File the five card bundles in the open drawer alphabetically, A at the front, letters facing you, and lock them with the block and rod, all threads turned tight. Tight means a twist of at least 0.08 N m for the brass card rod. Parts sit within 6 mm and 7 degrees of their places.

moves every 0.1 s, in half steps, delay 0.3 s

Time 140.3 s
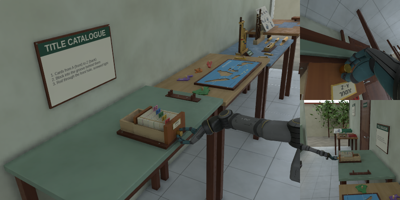C523 R519660522419500558458570442020t512523605i520556606m506554605e609621445

R501496504375500591500t504522494i499490498m499494497
R503496503375500591500t504522493i499492498m499493497
R501496502374500593500e473508579
R501496502373500591500i498492497
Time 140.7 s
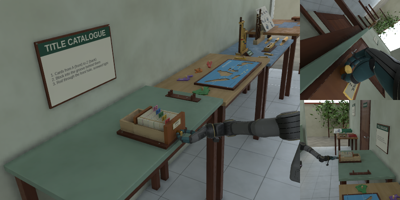C523 R519660522419501558442502419018t511522604i520553605m505552605e604619454

R501498502373498591500
R501498502373500591500
R501498502375500591500
R503498500375500591500
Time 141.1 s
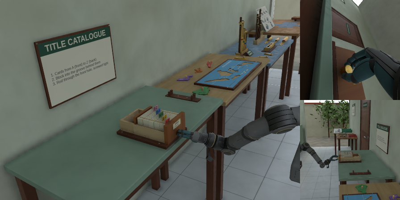C523 R519660523419501558459428444016t511524604i520552605m505552605e600619466

R503498500374500590500
R502498499373500591500e498494525
R502498499373500591500
R502498499373500591500
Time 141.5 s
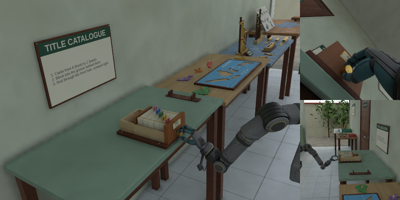C523 R519660523418500558503400505016t511524604i520553605m505553605e598622476

R502498499373500591500
R502498499373500591500
R502496499374502590500t504516495i499492497m500494497
R500496497373502588500t504518494i499491497m500493497
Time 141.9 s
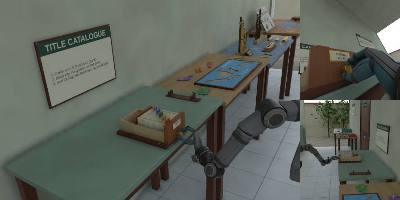C523 R519660523418500558545437564016t511524604i520553605m505553605e597620480

R500496497373500588500t504513496i499493498m500495498
R502496499374500590500
R502496499380500585500t502510498i499495499m500496499
R502496499410502564500t500504499i500498499m500499499
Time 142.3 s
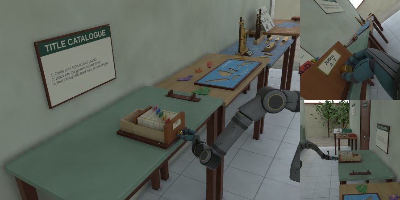C523 R519660523418500558558506581016t512524604i520553605m505552605e599609486

R502496499445500537500t499500500i500500499m500501500
R502496499475500517500t500499500i500501500
R502498499490500506500t501498500i500501500m500501500
Rt501497500i500502500m500501500
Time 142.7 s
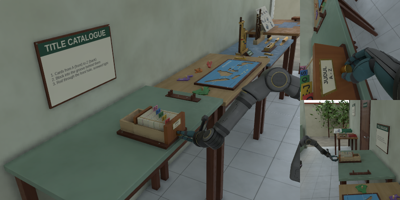C523 R519660523418499558536577552018t512524604i520554605m505554605e605594496

Rt500495500i500505500m500505500
Rt500496500i499505500m500506499
R501498502m500504500
Rt501499500
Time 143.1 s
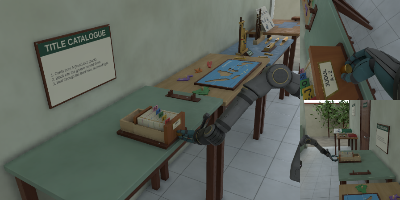C523 R519659523419500558533583546023t512521604i521557605m505556606e607591498

hold
Ri500499500m501500500
hold
R503498503
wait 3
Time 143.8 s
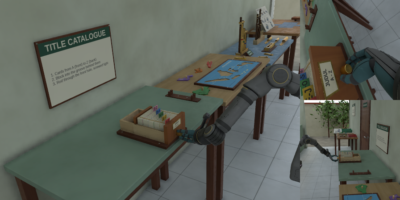C523 R519659523419500558533583546030t513518604i520560605m506561605e607591498

hold
R500500503537500473500
R500500503576500448500
R500500500606500424500
R502498499618500417500
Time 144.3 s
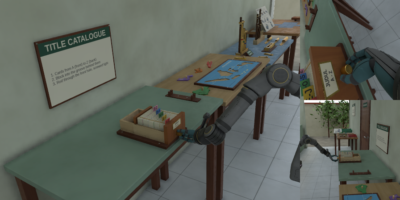C523 R519659523419500558533583546030t513518604i520560605m506561605e607591498

R502496499624500414500
R502498499626500413500
R502498499626500413500
R502498499626502413500
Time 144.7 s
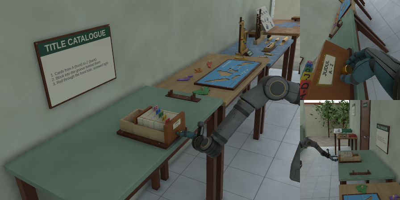C523 R519660523418500557553540575030t513518604i520560605m506561605e601601490

R502498499627500414500
R502498499627500414500
R500498500626500413500
R501498502626500413500
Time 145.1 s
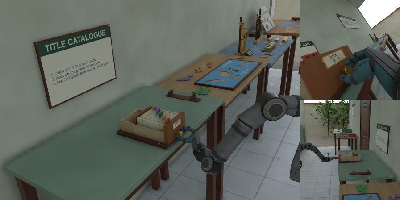C523 R519659523418501558552459575030t513518604i520560605m506561605e598615482

R501498502626500413500
R503500503626500413500
R503500503624502414500e508496445
R503498503624502414500
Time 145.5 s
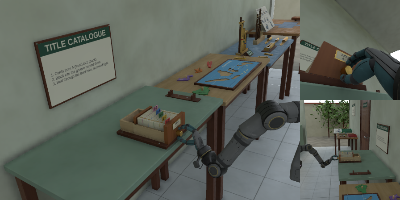C523 R519659523418500558518405526030t513518604i520560605m506561605e598621478

R501496504624502414500
R502494506624500414500
R502496506626500413500
R504496505626502413500e530492419
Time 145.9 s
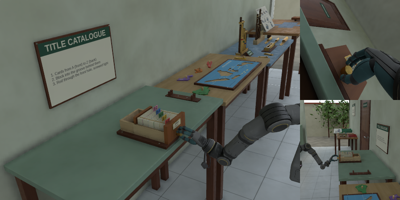C523 R519660522418500557472413460030t513518604i520560605m506561605e598620471

R503496503626502413500
R503496503624502414500e539512416
R503496503623502413500
R503496503618502417500t500503500i500497500m500497500
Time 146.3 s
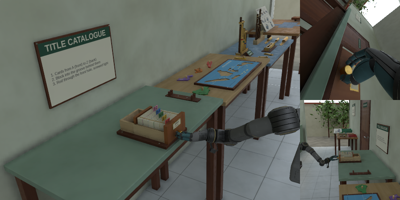C523 R519660522418500557444477420030t513518604i520560605m506561605e602618460

R503494503590502439500t500505500i500495500m500495500
R503492503557500462500i500495500m500495500
R501494504t500504500i500495500m500495500
R501498504505500496500t500504500i500499500m500495500e503506495
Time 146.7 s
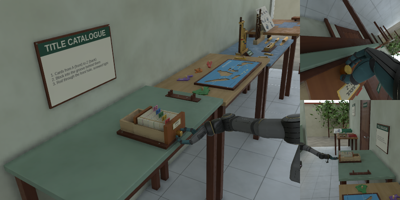C523 R519660522418500558452555432029t513519604i520560605m506560605e607620448

R501500504466500524500t500504500m500495500e490500513
R500500503425500551500t500499500i500498499m500499499
R501500504397500573500t501506498i499494498m499496498
R500498503382500583500t503514496i499491498m499494497e464480565
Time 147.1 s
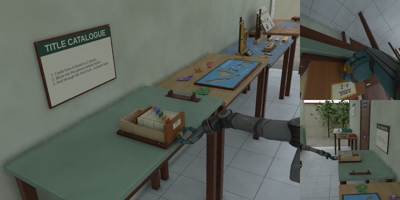C523 R519659523418500558463577448020t513523604i520557606m506555606e610621445

R503496503377500590500t503521493i499491497m499492496
R503496503375500591500i499492498
R503496503375500591500m500493497
R501496502374500590500t504520493e473510579
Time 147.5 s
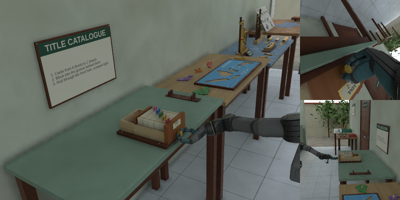C523 R519660523418501558445532423018t512523604i520554605m505553605e605618452

R501496502373500591500i499492498
R501496502373500591500t505519494
R501496502374500593500
R501496502375500591500
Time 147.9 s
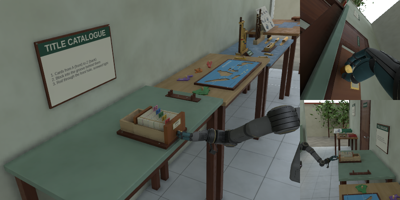C523 R519660523419501558449453428016t511524604i520553605m505552605e600618464

R502496499373500591500
R502496499373500591500
R502496499373500591500e498494523
R502496499373500591500
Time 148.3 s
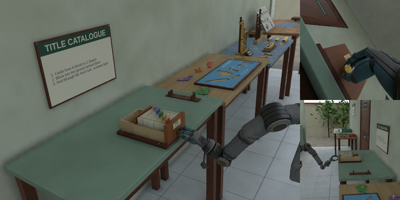C523 R519660523418500558486403480016t511524604i521553605m505552605e598621474

R502496499374500590500
R502496499373502591500
R502496499373502591500
R502496499374502590500t505520493i498492497
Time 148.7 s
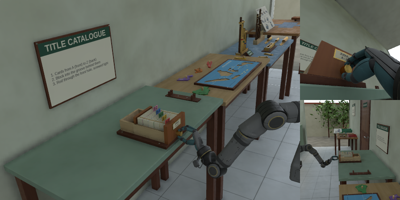C523 R519660523418501557531417545016t511524604i521553605m505552605e597621479

R502496499374502590500
R502494499374500590500
R502494499374500590500
R502494499380500585500
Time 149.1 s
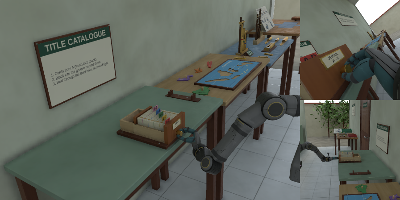C523 R519660523418500558557485581016t512524604i520553605m505552605e598612484

R503494497413502562500
R503494497448500534500
hold
Rt508518494i498490497m500490497
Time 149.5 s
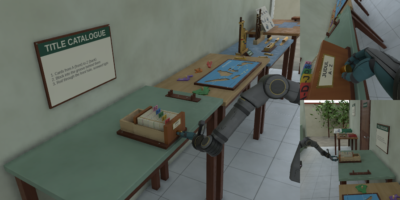C523 R519660523418499557548555569016t512524604i520553605m505553605e604597494

hold
R503498500
R503498500500500503500
R503498500486500512500
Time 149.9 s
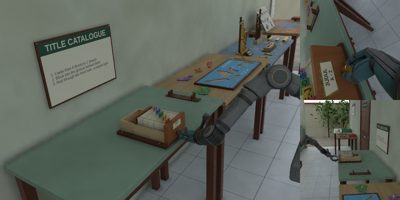C523 R519659523418500558534581547016t510526604i520554605m506554605e607592498

R503498500473500521500
R503498500473500521500
hold
hold
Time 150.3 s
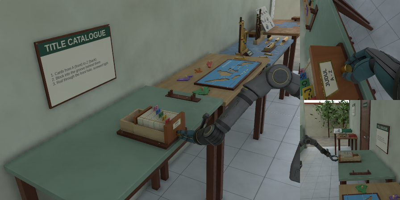C523 R519659523419500558533583546016t511526604i520554605m506554606e607592498

Rt509518494m499489496
R503496500500498500500
hold
hold
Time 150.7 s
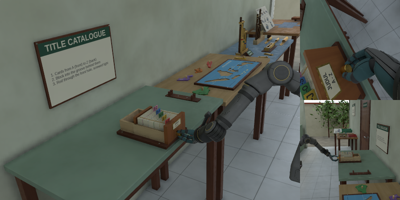C523 R519659523419500559525590535016t511526604i520554605m506554606e609589500

R504498502t507513496i498491498m499492497
R506498500t502504499i499497499m500497499
Rt500499500i500501500m500501500
R509498498i500500499m500499500
R525496486503498497500i500500499m500500499
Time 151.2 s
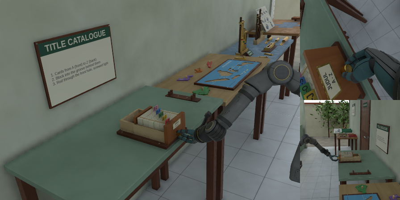C523 R519659523419500558525590535016t512526604i521555606m506555606e609589500

R545492472505498493500t500499500i500501500m500500499
R557484462511498485500t500496500i500505500m500504499
R560478462519498476500t501490500i500510500m500510499
R549476468524496466500t501488500i499510500m500511500
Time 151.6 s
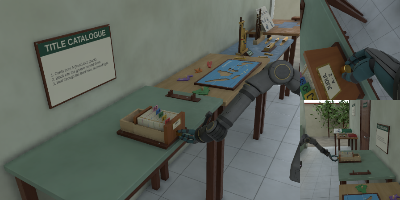C523 R520659522418500558525590535020t511524604i521556605m506556606e610588500

R540474473527496464500m499508500
R534472478527494461500
R530472482527494461500i500501500
R528472484529494460500
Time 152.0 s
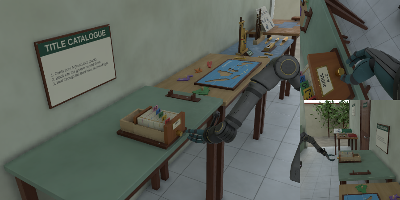C523 R528657516418504557533584543036t512516604i521565605m506565605e612583497

R527474485530496461500
R525474483528496462500
R525474483527496464500
R521476487522496468500
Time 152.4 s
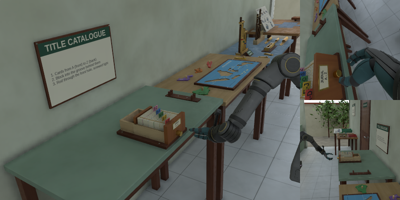C523 R533653513418513555548568555044t512512604i520567605m505568605e614581494

R516482488518496474500
R510488494513498484500
R506494498
hold
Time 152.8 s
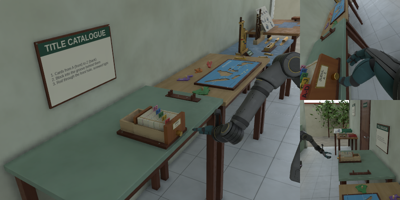C523 R537649510420521556558548565044t512511604i520567605m505568605e614580491

hold
hold
hold
hold
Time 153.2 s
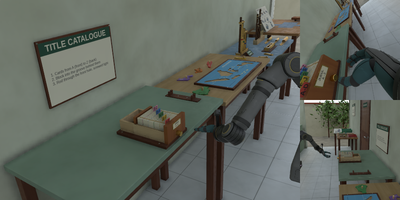C523 R539648509421524556561540568044t512511604i520567605m505568605e614579490

hold
hold
hold
hold
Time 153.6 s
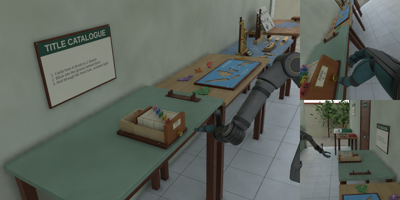C523 R539648509421524556561540568044t512511604i520567605m505568605e614579490

hold
hold
hold
hold
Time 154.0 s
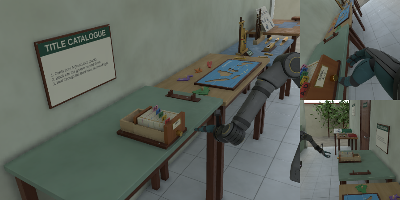C523 R539648509421524556561540568044t512511604i520567605m505568605e614579490

done
